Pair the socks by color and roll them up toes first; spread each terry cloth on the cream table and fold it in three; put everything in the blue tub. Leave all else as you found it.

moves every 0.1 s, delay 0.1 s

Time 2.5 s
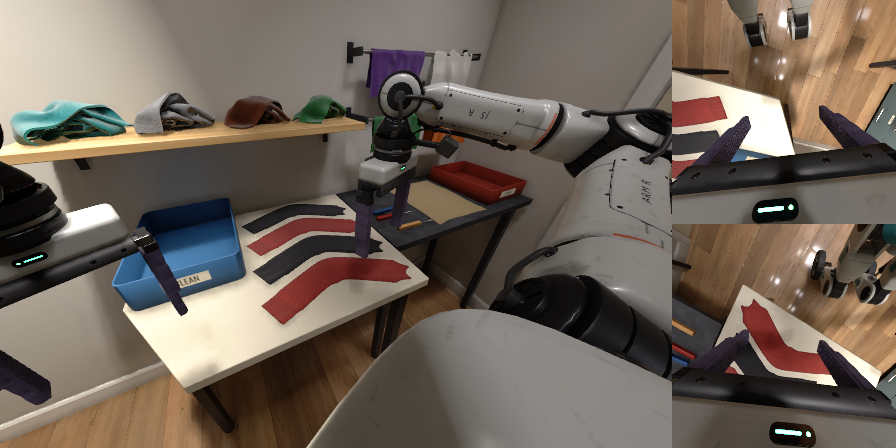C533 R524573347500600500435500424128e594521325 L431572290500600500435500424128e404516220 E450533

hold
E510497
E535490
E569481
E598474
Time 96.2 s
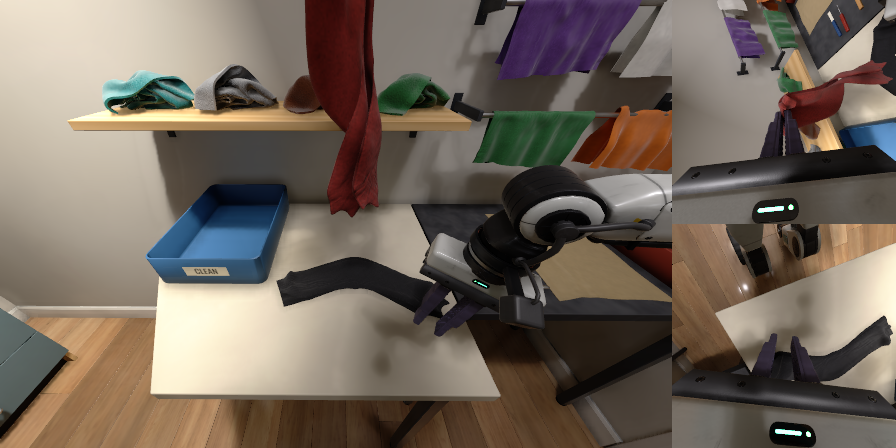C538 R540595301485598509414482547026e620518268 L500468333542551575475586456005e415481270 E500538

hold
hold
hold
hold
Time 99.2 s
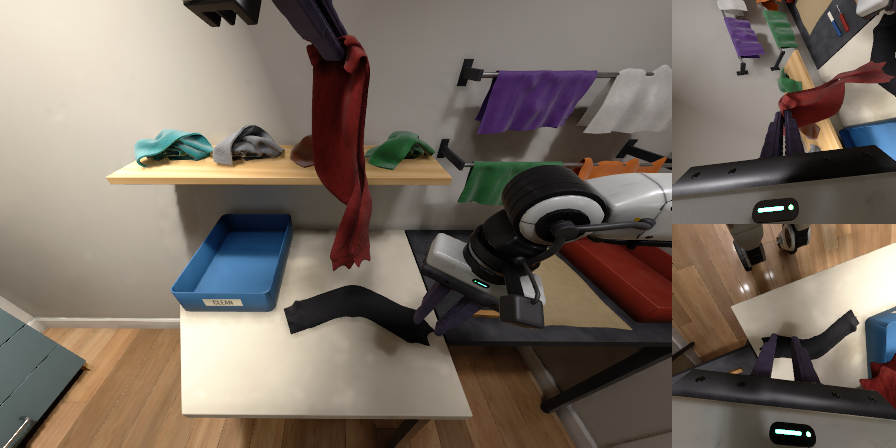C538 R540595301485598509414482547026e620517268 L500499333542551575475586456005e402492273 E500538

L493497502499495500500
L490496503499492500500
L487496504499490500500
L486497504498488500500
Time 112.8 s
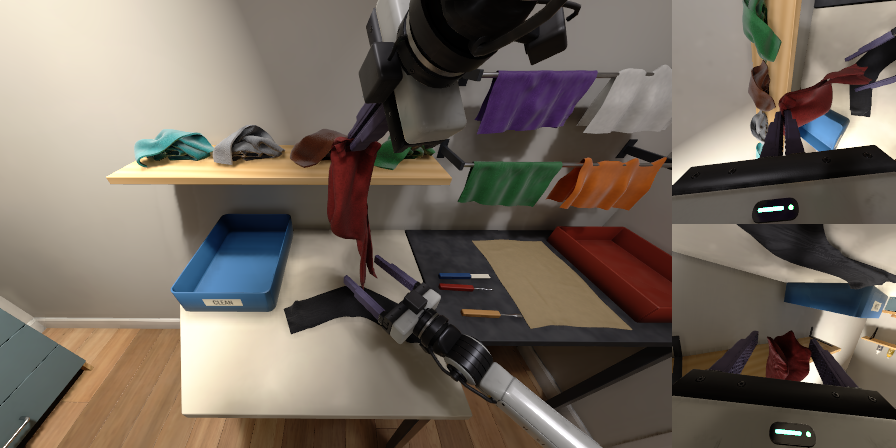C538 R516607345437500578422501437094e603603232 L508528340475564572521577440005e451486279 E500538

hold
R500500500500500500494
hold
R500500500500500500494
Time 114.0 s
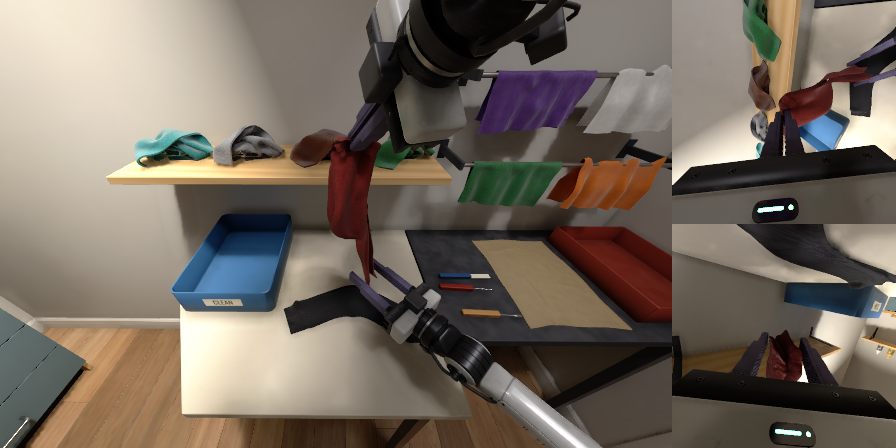C538 R516607345437500578422501437058e603603232 L508528340475564572521577440005e451486279 E500538

hold
R500500500500500500494
hold
R500500500500500500494
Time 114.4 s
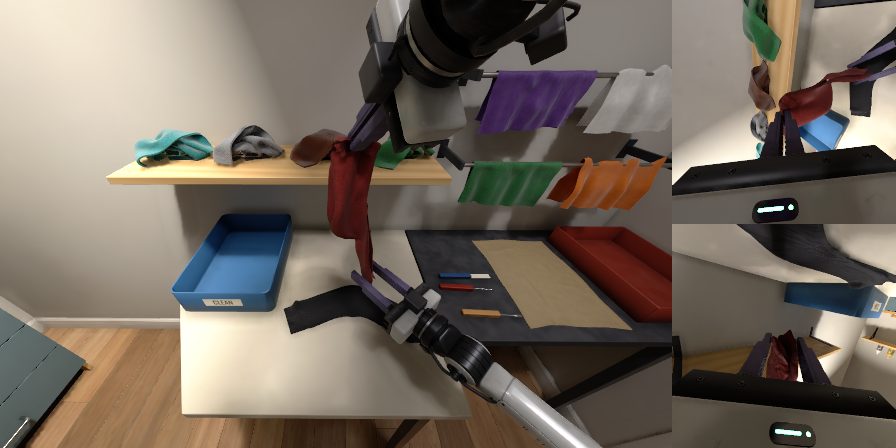C538 R516607345437500578422501437046e603603232 L508528340475564572521577440005e451486279 E500538

hold
R500500500500500500494
hold
R500500500500500500494
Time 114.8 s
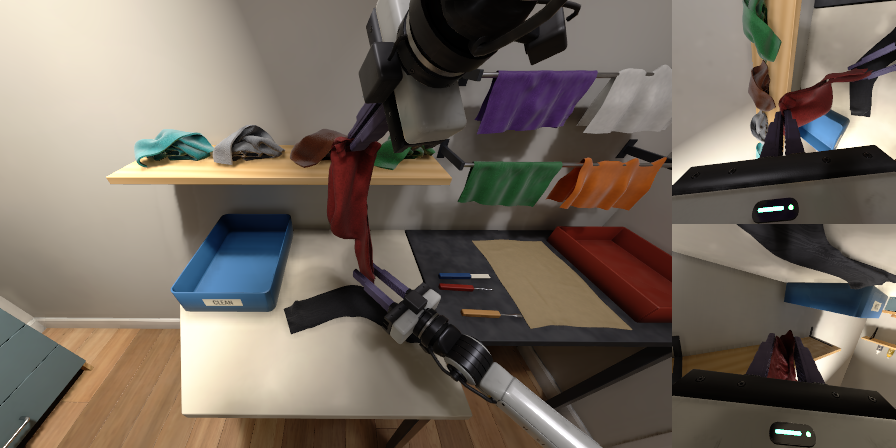C538 R516607345437500578422501437034e603603232 L508528340475564572521577440005e451486279 E500538

hold
R500500500500500500494
hold
R500500500500500500494
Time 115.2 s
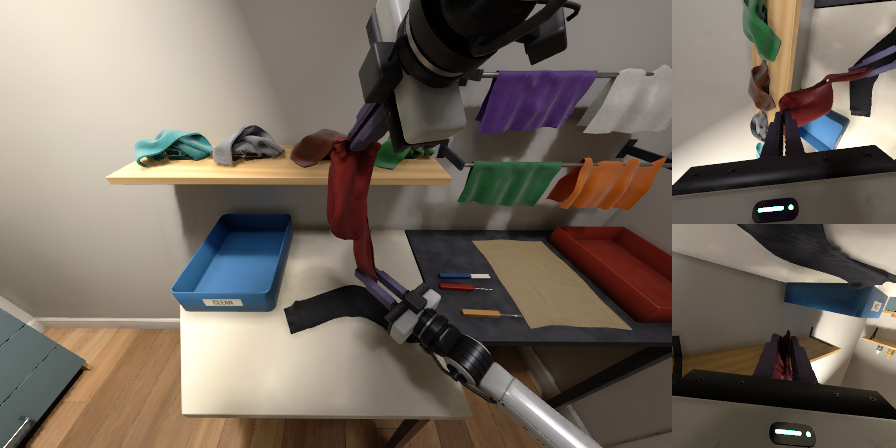C538 R516607345437500578422501437022e603603232 L508528340475564572521577440005e451486279 E500538

hold
R500500500500500500494
hold
R500500500500500500497
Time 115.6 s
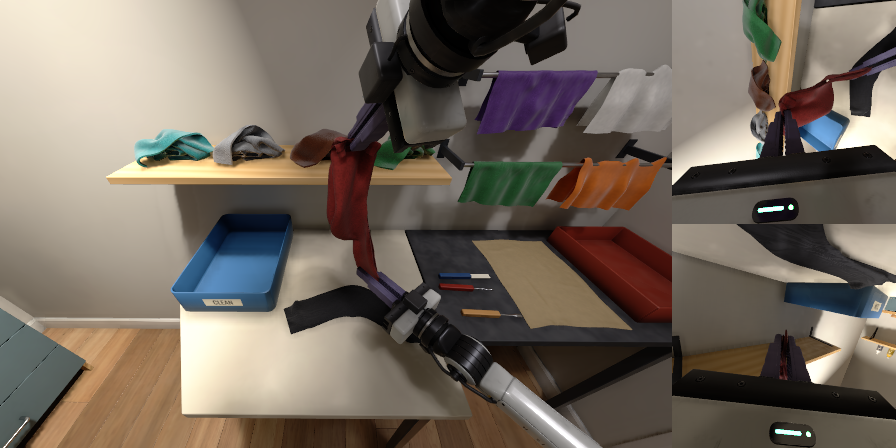C538 R516607345437500578422501437010e603603232 L508528340475564572521577440005e451486279 E500538

hold
R500500500500500500497
hold
hold
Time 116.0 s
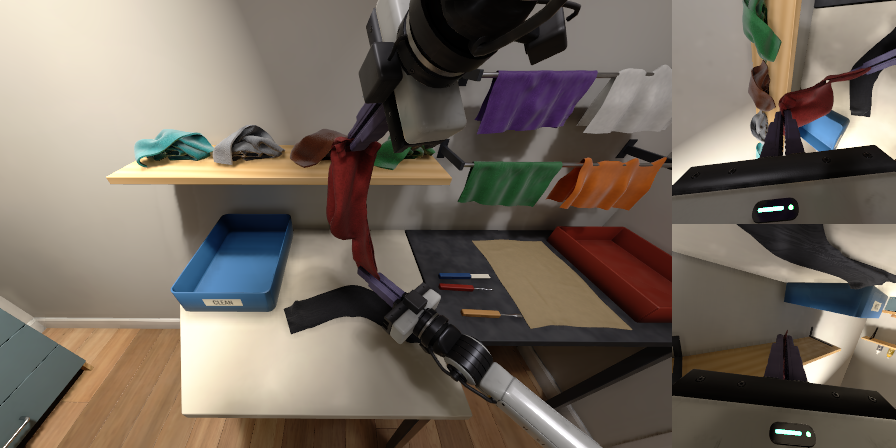C538 R516607345437500578422501437004e603603232 L508528340475564572521577440005e451486279 E500538

hold
hold
R500500500500500500504
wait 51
L502500498500503500500
L505500497500506500500
L508499495500509499500
L510500494500512499500
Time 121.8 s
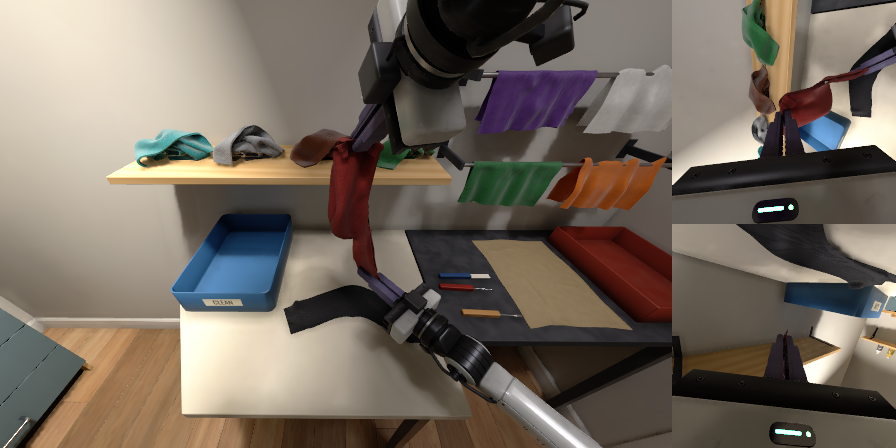C538 R516607345437500578422501437004e603603232 L510528339479564574517577438005e449485279 E500538

L511500494500513500500
L510500494499513500500
L510500494499513500500
L510500494500513500500
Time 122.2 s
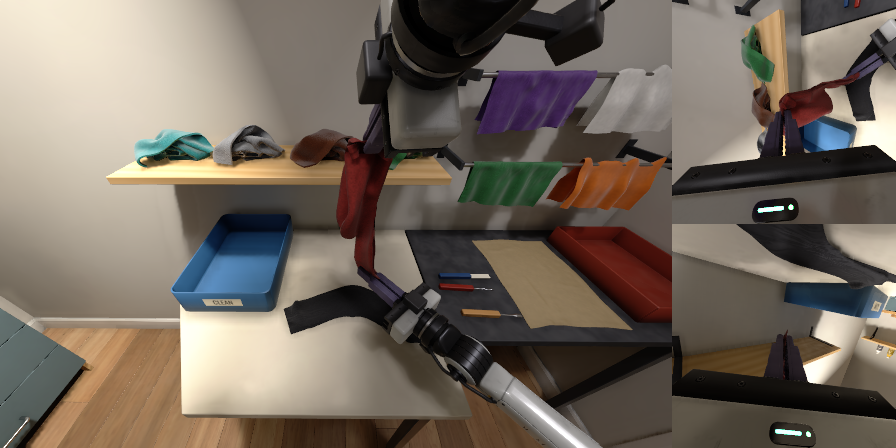C538 R516607345437500578422501437004e603603232 L514528336495565576505576436005e443485280 E500538

L510500495500513500500
L510500495500514500500
L510500495500514500500
L509500495500513500500
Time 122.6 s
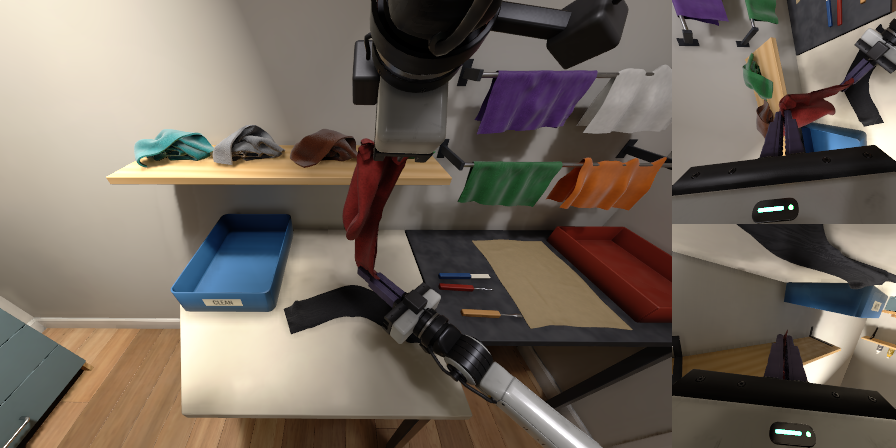C538 R516607345437500578422501437004e603603232 L518528333510564576492577436005e437486281 E500538

L509500495500513500500
L509500495500514500500
L508499495500514500500e485505502
L508499495500513500500
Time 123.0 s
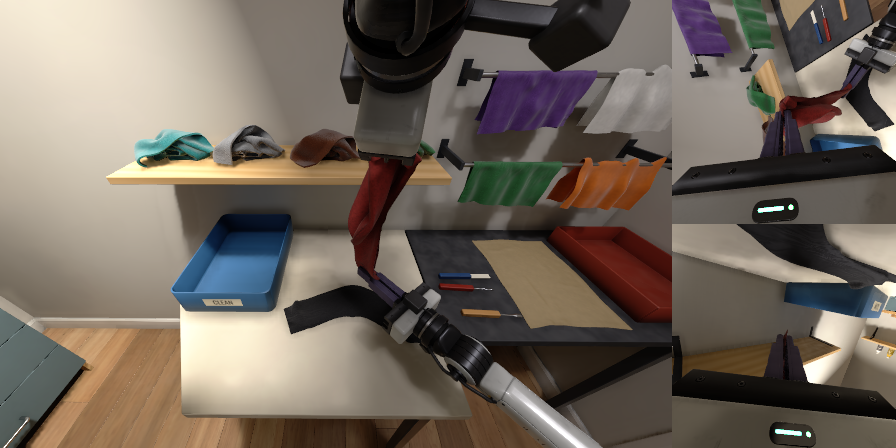C538 R516607345437500578422501437004e603603232 L523528331526564572479577440005e431489283 E500538

L508499495500513500500
L508500496500514500500
L507500496500514500500
L507499495500513500500
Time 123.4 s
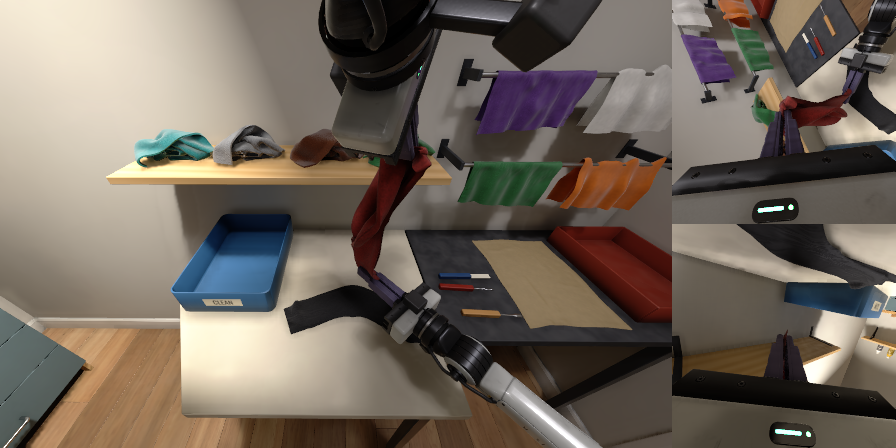C538 R516607345437500578422501437004e603603232 L526528329540564566467577445005e425492284 E500538

L507499495500513500500
L507498496500514500500
L507499496500514500500
L506499496500513500500
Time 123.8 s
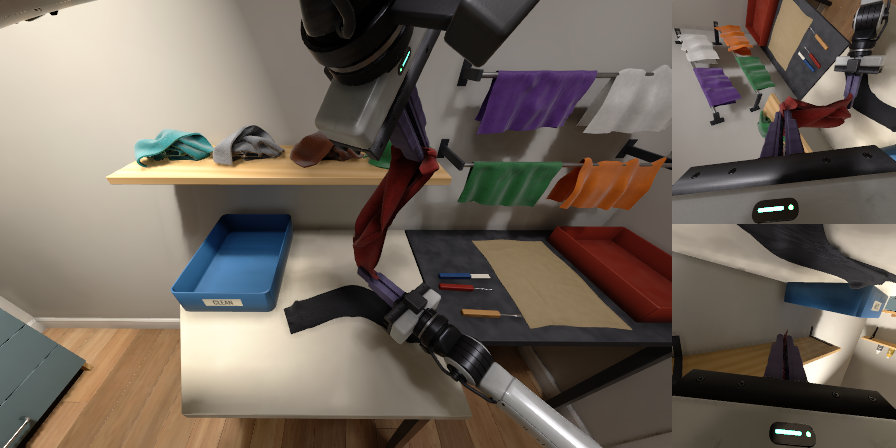C538 R516607345437500578422501437004e603603232 L529527327552564556456577453005e420497286 E500538

L505499497500510499500
L503499498500507499500
L502499498500504500500
hold
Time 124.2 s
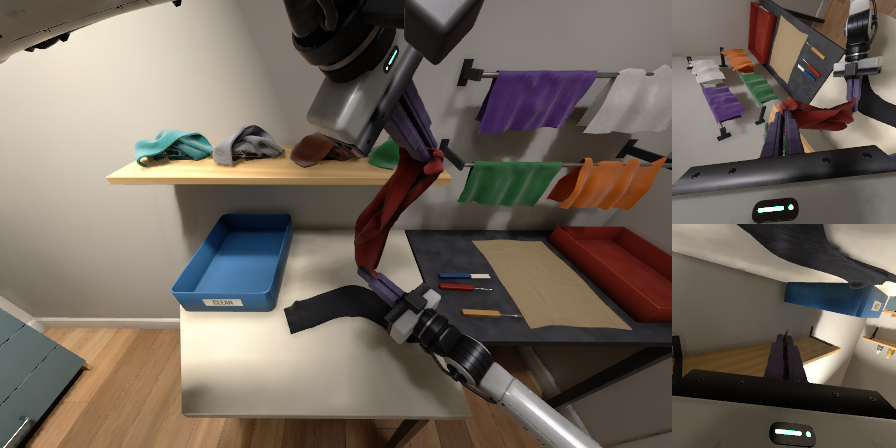C538 R516607345437500578422501437004e603603232 L531527326560564548451577459005e418502288 E500538

hold
L500500500
hold
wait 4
R500500500494500506500 L500501500
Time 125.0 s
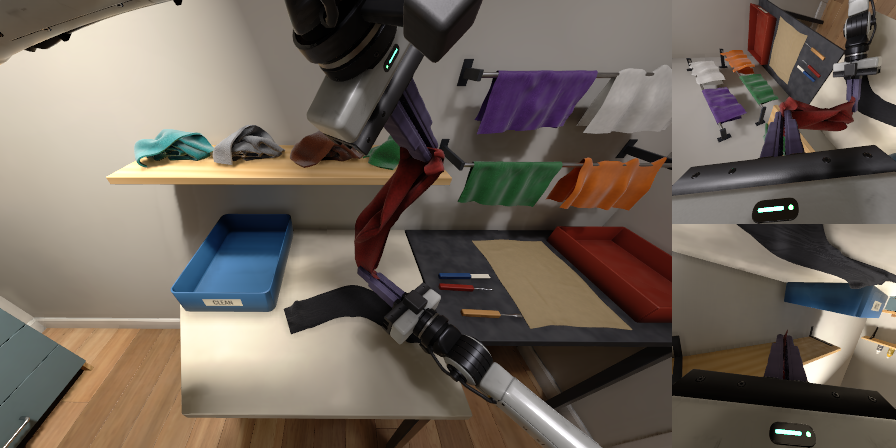C538 R516607345437500578422501437004e603603232 L531527326560564548450577459005e418502288 E500538

R500500500488500514500 L501502501
R500500500482500523500 L502502502
R500501500476500530500 L503502502
R500501500474500532500 L503503502
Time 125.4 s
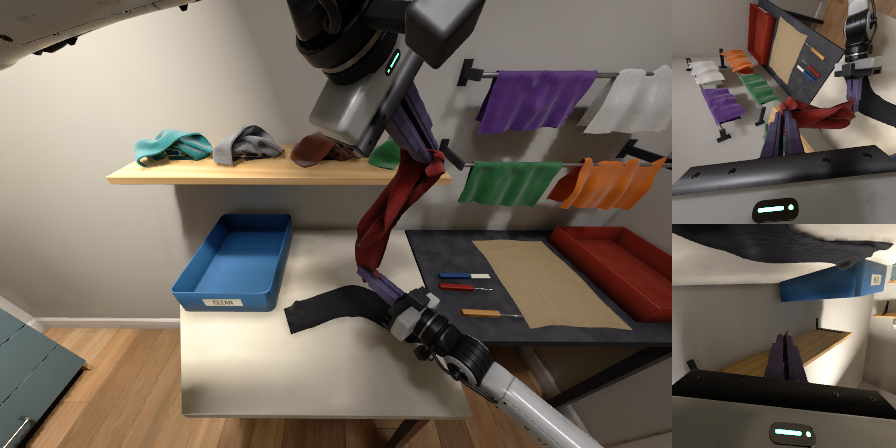C538 R516607345437500578426467441004e603603232 L531528326560564548450577459005e418502289 E500538

R500500500474500532500 L502503502
R500500500474500532500 L502503503
R500500500474500532500 L503504503
R500500500474500532500 L503504502
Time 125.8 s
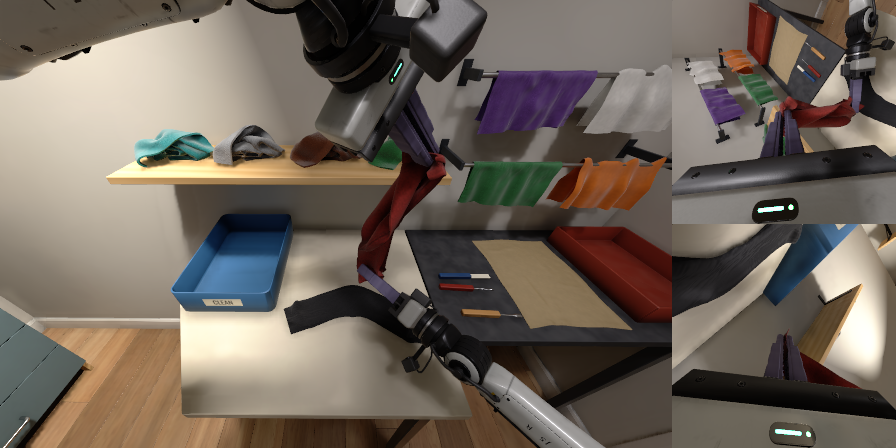C538 R516607345438500578456417465004e603603232 L533529328560564548450577459005e419503289 E500538

R500500500474500532500 L503504502
R500500500474500532500 L502505501
R500500500474500532500 L501506501
R500500500474500532500 L500507500
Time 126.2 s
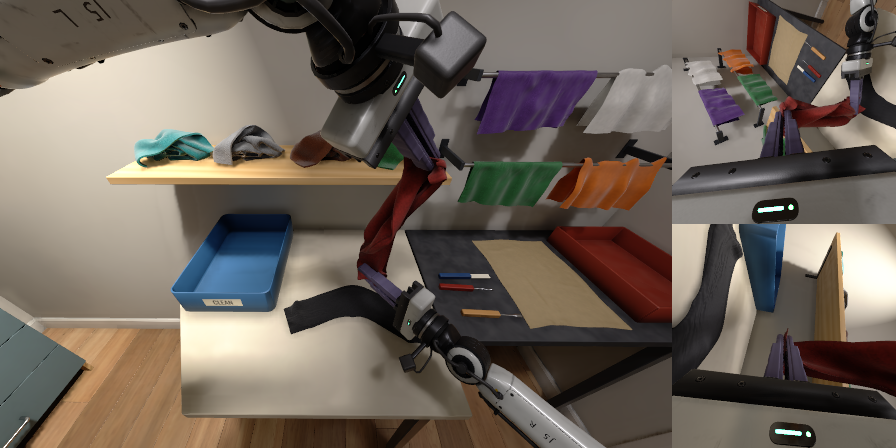C538 R516607345437500578504400503004e603603232 L534531328560564548450577459005e420503290 E500538

R500500500474500532500 L500508500
R499500500474500532500 L500508500
R500500500474500532500e511491510 L500507500
R500500500474500532500 L500507500
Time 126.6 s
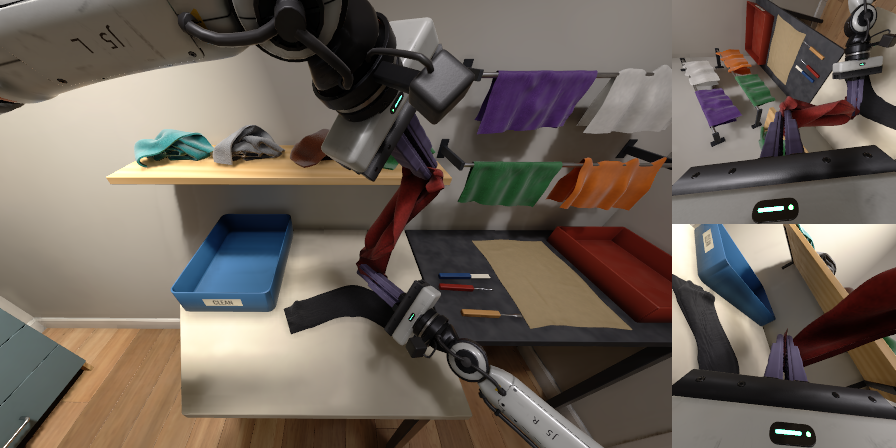C538 R516607344437500578549423540004e603603231 L534535328560564548450577459005e420505291 E500538

R501501501474500532500 L500508500
R500500500474500533500 L500508499
R500500500474501532500 L500507499
R500500500474501532500 L500508500e499500500
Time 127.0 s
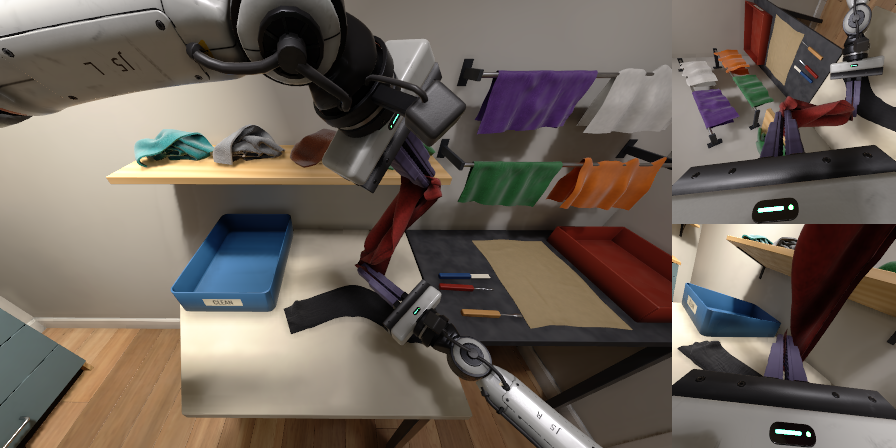C538 R516607345437500578576476561004e602604231 L534538328560564548450577460005e419506291 E500538

R500500500474500532500 L500508501
R500500500474500532500 L500507500
R500500500474500532500 L500508500
R500500500474500532500 L500508500
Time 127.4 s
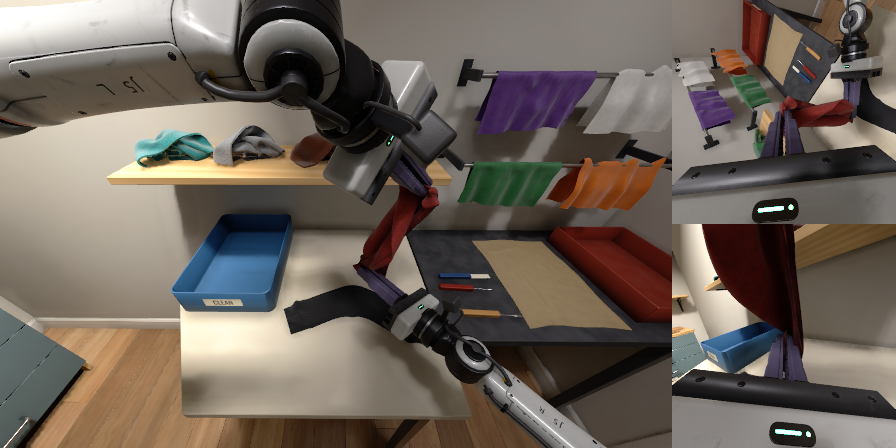C538 R516608345437500578572539558004e603603232 L534542328560564548450577460005e419507292 E500538

R500500500474500532500 L500507500
R500500500474500532500 L500507500
R500500500474500532500 L500508500
R500500500474500532500 L500508500
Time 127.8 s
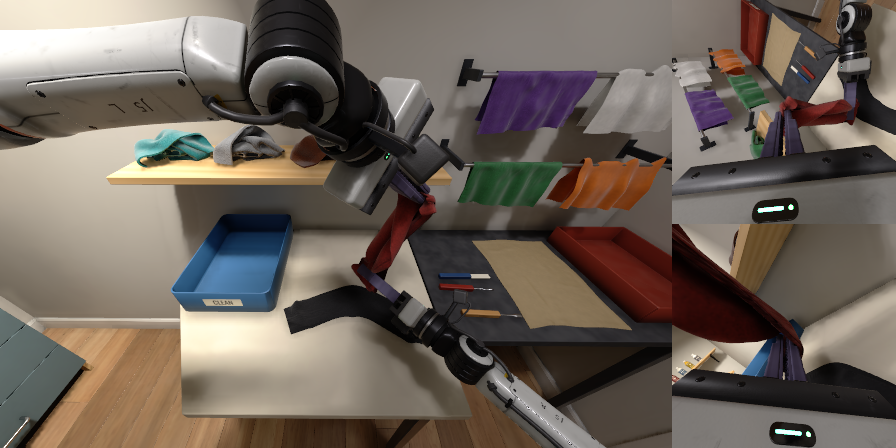C538 R516607345437500578540586532004e603603232 L534545328560564548450577459005e419509292 E500538

R500500500474501532500 L500508500
R500500500474501532500 L500508499
R500500500474500532500 L500507499
R500500500474500533500 L500507500
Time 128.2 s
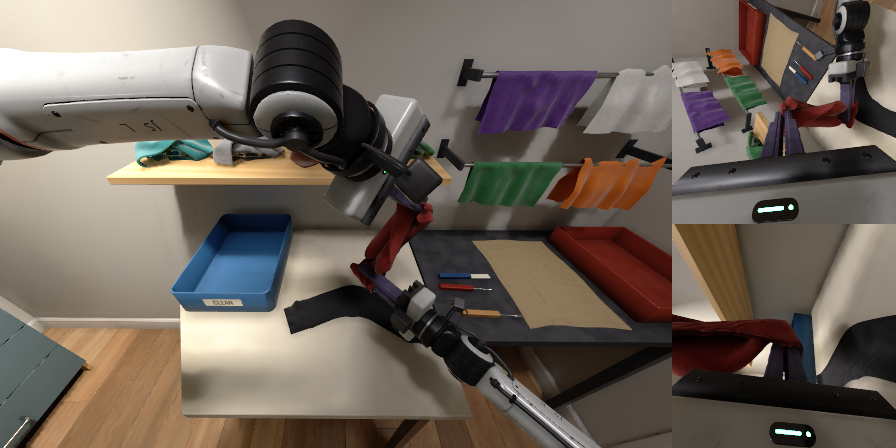C538 R516607345438500578492599494004e603603232 L534549328560564548450577459005e418510293 E500538

R500501500474500533500 L500508500
R500501500474500532500 L500508500
R500500500475500531500 L500507500
R500500500479500525500 L500506500
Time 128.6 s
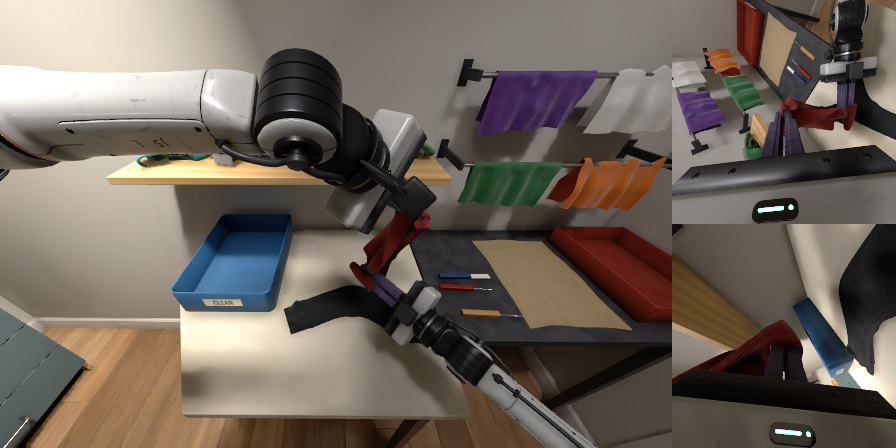C538 R516607345438500578447574458004e603603231 L534553328560564548450577459005e418512293 E500538

R500500500485500518500 L500504500
R500500500493500509500
R499500500498500503500
hold
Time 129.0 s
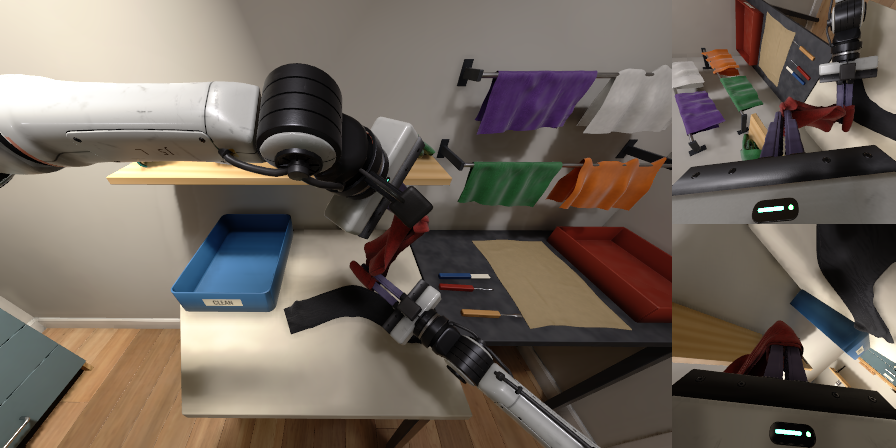C538 R516607344438500578433551446004e603603231 L534554328560564548450577459005e418513294 E500538

hold
hold
hold
L500500499
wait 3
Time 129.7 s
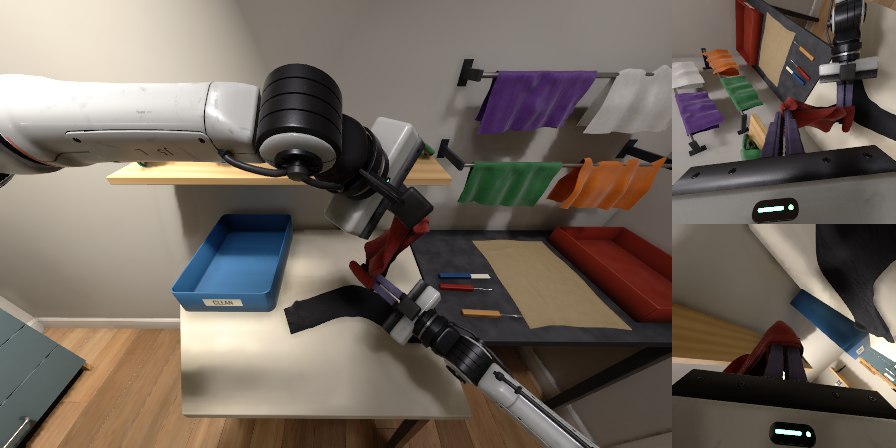C538 R516607345438500578433551446004e603603232 L534554328560564548450577460005e418513294 E500538

hold
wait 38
R500501500494500507500 L500501500
R500501500488500515500 L500503500501501501500
R500500500482500523500 L500505501
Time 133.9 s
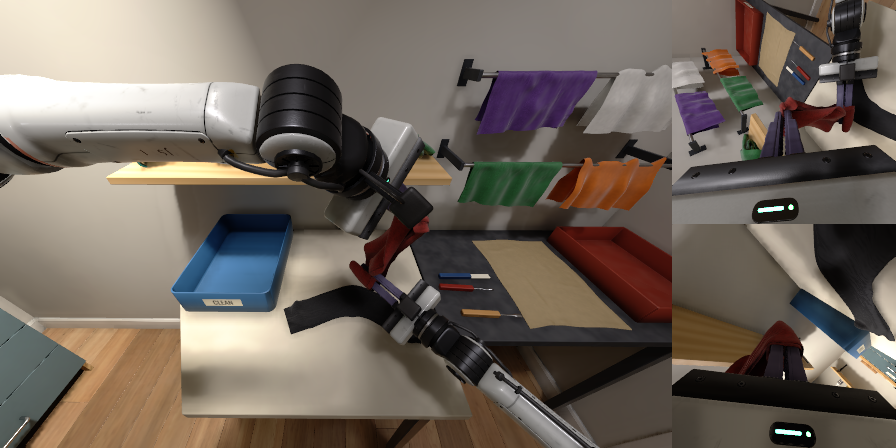C538 R516607345438500578431546445004e603603232 L534554328560564548450577459005e418513294 E500538

R500500500477500529500 L500507501
R500500500474500531500 L500508501
R500500500474499532500 L499508501
R500500500475500532500 L499508501
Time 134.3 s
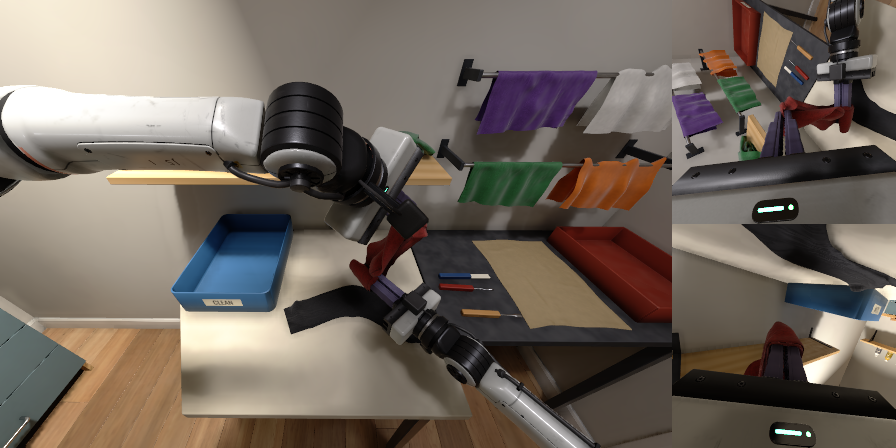C538 R516608344438500578422496438004e603603231 L534557329560564548449576460005e418515294 E500538

R500501500474500532500 L499509501
R500500500474500532500 L499509502
R500500501475500532500 L498508503
R500500500475500532500 L497508504e495501499
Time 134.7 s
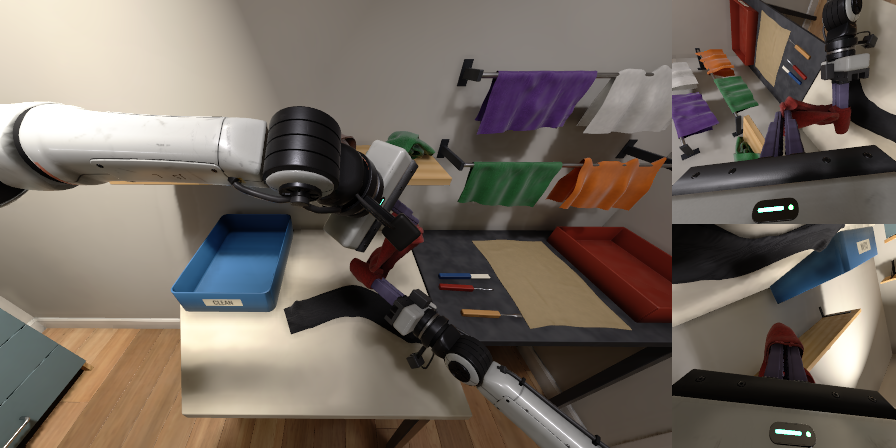C538 R516608344438500578439437451004e603603232 L533561329559564548449576460005e418517295 E500538

R500500500474500531500 L496508505e495502499
R500500500474500531500 L495508506
R499500500475500532500 L495508506
R500500500475500532500 L496509506
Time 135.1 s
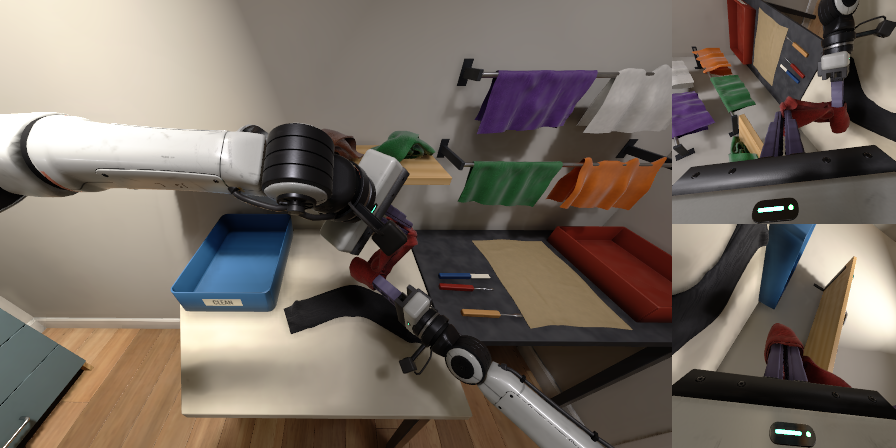C538 R516607345438501578479404484004e603604231 L532565332560564548449577461005e416518295 E500538

R500500500474500532500 L496509506
R500499500474500532500 L496508506500500500500
R500499500475500532500e501498501 L495508505
R500500500475500532500e503497503 L495509505
